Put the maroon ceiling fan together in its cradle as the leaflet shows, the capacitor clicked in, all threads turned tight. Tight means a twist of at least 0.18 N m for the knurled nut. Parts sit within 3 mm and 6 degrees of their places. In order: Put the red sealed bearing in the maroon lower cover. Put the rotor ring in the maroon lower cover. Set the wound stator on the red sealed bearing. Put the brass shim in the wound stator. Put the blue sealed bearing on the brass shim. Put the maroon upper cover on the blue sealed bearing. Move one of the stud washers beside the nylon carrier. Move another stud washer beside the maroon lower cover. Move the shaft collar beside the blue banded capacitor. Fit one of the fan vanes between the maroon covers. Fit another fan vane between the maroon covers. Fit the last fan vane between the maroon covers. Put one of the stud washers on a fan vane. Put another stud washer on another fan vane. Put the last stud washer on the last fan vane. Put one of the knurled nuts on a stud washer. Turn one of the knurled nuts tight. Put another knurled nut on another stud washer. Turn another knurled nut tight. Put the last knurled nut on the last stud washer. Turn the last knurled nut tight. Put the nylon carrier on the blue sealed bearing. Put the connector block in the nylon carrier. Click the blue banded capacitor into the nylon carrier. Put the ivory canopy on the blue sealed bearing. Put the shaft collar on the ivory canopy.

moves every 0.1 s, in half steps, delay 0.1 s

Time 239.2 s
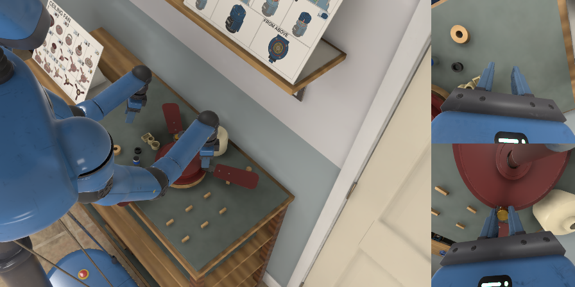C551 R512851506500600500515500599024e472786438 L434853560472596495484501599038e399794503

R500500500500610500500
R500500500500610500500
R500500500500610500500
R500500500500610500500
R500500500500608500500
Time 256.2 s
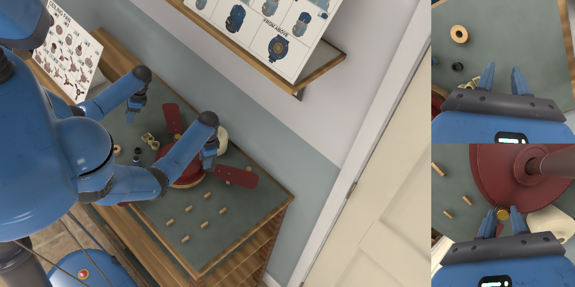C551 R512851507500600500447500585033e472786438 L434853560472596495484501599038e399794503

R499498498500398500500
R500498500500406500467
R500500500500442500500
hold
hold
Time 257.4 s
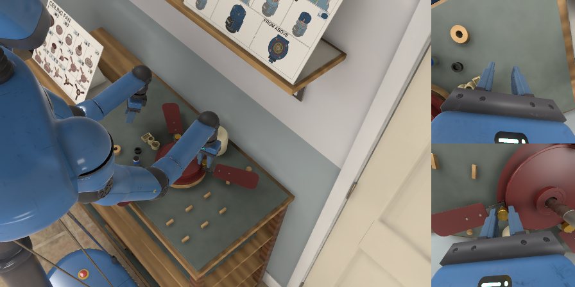C551 R512851506500600500417499556025e472786438 L434853560472596495484501599038e399794503

R500500500500600500500
R500500500500600500500
R500500500500602500500
R500500500500602500500
R500498500500600500500
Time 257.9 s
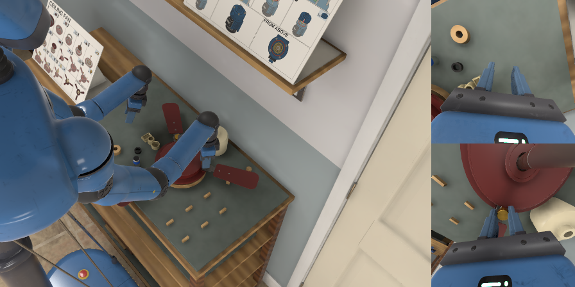C551 R512851506500600501499499600025e472786438 L434853560472596495484501599038e399794503

R500500500500602500500
R500500500500602500500
R500500500500602500500
R500500500500600500500
R500500500500600500500
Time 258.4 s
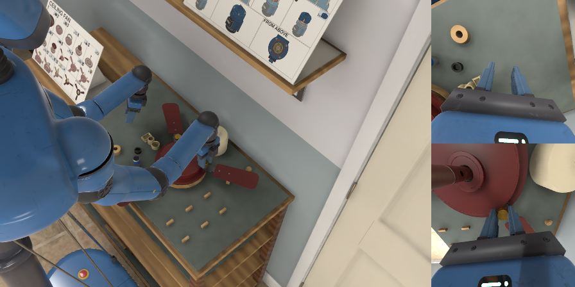C551 R512851506500600500582500557025e472786438 L434853560472596495484501599038e399794503

R500500500500602500500
R499500498500602500500
R499500498500594500510
R499500498500558500508
R500498500500520500500
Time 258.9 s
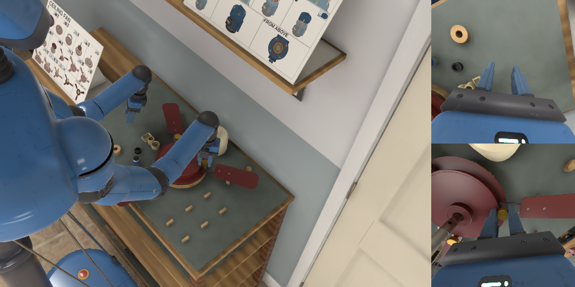C551 R512852506500600500596499472025e472786438 L434853560472596495484501599038e399794503

hold
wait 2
R500500500
hold
hold
R499500498500458500500
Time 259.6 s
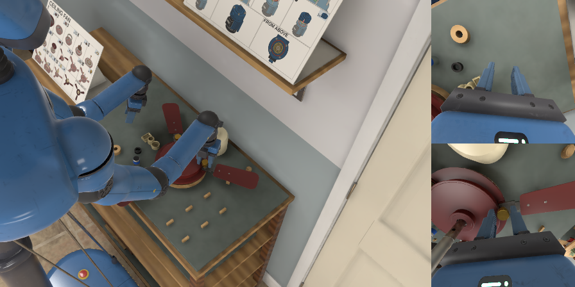C551 R512851507500600500595500468033e472786438 L434853560472596495484501599038e399794503

R499500498500416500500
R500500500500404500500
R500498500500402500500
R500498500500402500500
R500500500500402500500
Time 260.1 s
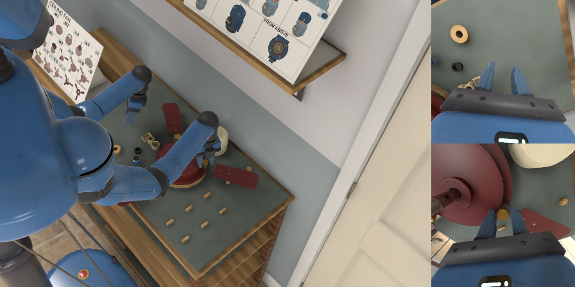C551 R512851506501600500585499552033e472786438 L434853560472596495484501599038e399794503

R500500500500402500500
R498498499500402500500
R498498499500402500500
R500500500500400500500
R500500500500402500500
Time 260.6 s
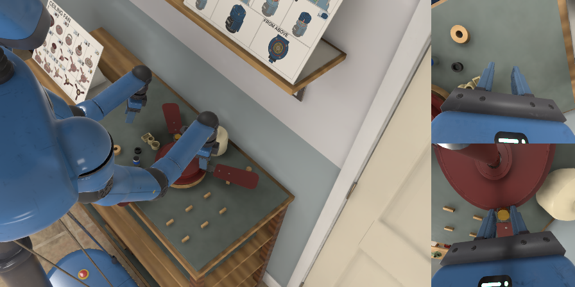C551 R512852506500600501508499600033e471786437 L434853560472596495484501599038e399794503

R500500500500402500500
R500500500498402501500
R500498500498402501500
R500498500500402500500
R500500500500408500467
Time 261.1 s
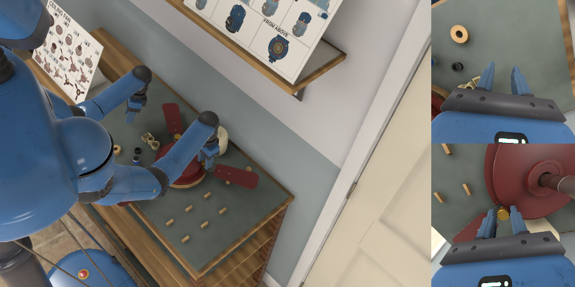C551 R512851506500600500424500565033e472786438 L434853560472596495484501599038e399794503

R499500498500444500500
R500498500500480500500
R500500500
hold
hold
R500500500500542500500
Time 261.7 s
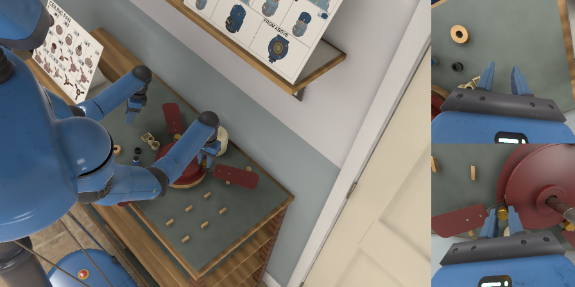C551 R512851506500600500410500544024e472786438 L434853560472596495484501599038e399794503

R500500500500584500500
R500500500500598500500
R500500500500598500500
R500500500500598500500
R500500500500596500500
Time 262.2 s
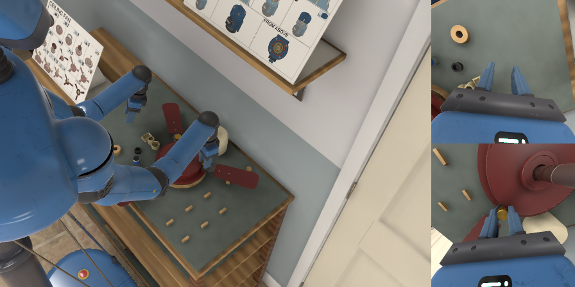C551 R512851506500600500467500594024e472786438 L434853560472596495484501599038e399794503

R500500500500596500500
R500500500500598500500
R500500500500598500500
R500500500500598500500
R500500500500598500500
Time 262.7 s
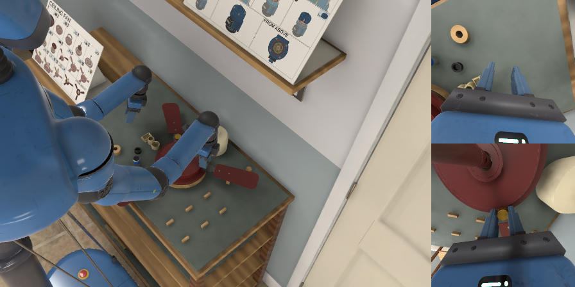C551 R512852506500600500555500583024e472786438 L434853560472596495484501599038e399794503

R500500500500600500500
R500500500500600500500
R500500500500594500500
R500500500500560500500
hold
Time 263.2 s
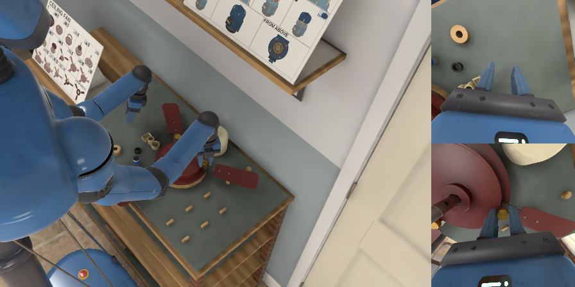C551 R512852506500600500599500511025e472786438 L434853560472596495484501599038e399794503

hold
hold
R499500498500502500514
hold
hold
hold
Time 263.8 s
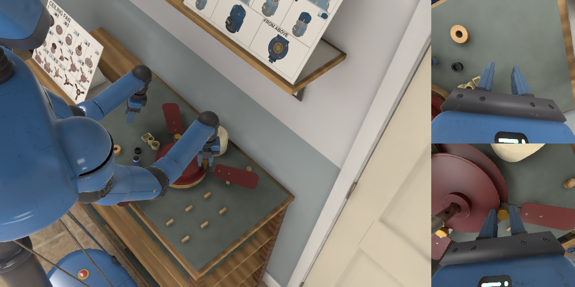C551 R512852506500600500600500507038e472786438 L434853560472596495484501599038e399794503

R500498500
hold
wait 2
R501482498 L505500495501488502500
R506468492 L509502489499472504500
R518470476 L514504484498452507500
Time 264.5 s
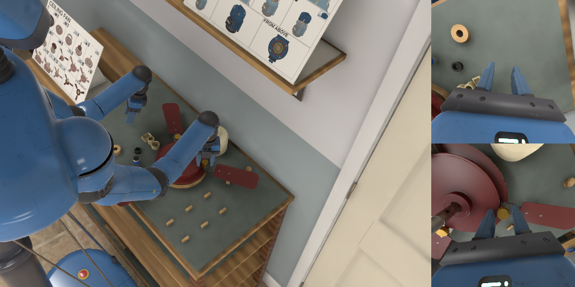C551 R513849506500600500600500507038e472786437 L435853560471596493478500598038e400793504

R534482457 L521506478496436509500
R550498440 L525504476494430508500
R560514425 L526504476494428508507
R565520420 L526504474493428506500
R565522420 L526504474493428506500
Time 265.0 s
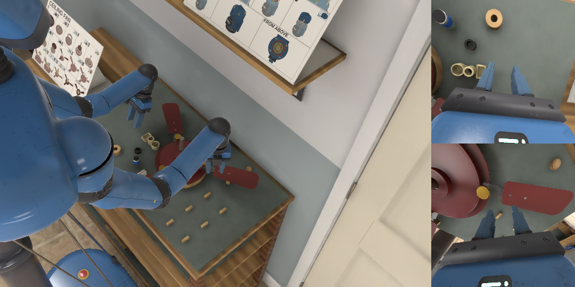C551 R525848491500600500600500507038e475790427 L441855554475592471425500566038e405788510

R563520420 L528506475491428505500
R559520423499500498500 L529506477490428503500
R548516441 L529506479490428501500
R532510460 L529504479490428501500
R515504479 L530504481489428499500
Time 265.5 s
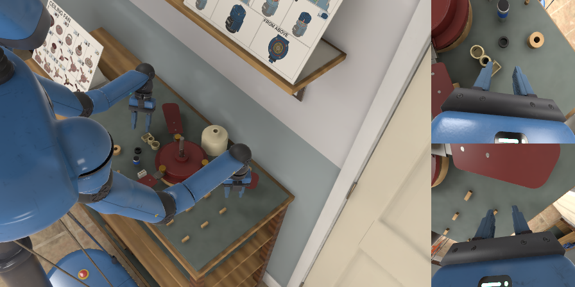C551 R540853472500600501600500507038e479792420 L449857547498588453400500504045e402788512

L532506481491428498500
L531506483491428496500
L531504485492432494500
R500500500 L523504487495446495500
L516502491495464497500
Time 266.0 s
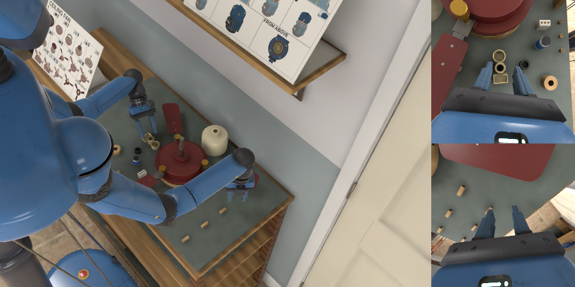C551 R541853470500600500600500507038e479792420 L458858542532584456419500441045e394795503

L510500497498482499500
L502500499499494498500
hold
hold
L500508500
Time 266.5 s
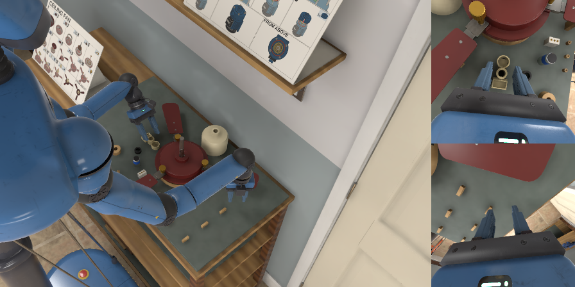C551 R541854470500600500600500507038e479792420 L459858542538583459427500432045e392796501

L499516498500502500500
L499522498
L500524500
L500518500
L500510500
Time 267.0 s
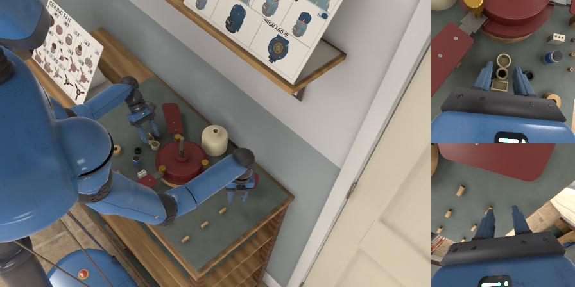C551 R541854470500600500600500507038e479792420 L459863542538583458426500433045e393796502

hold
hold
L500500500500500500460
L500500500500500500460
L500500500500500500460
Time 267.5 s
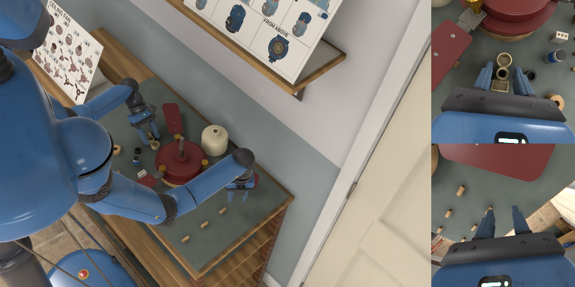C551 R541854470500600500600500507038e479792420 L459864542538583459426500433038e393796502

L500500500500500500462
hold
hold
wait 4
L501482498
L505462495
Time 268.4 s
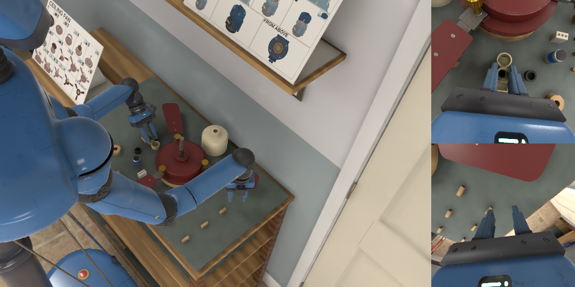C551 R541854470500600500600500507038e479792420 L459864542538583458426500433025e393796502

L513438486
L523420477
L533414468
L539416462
L541416461
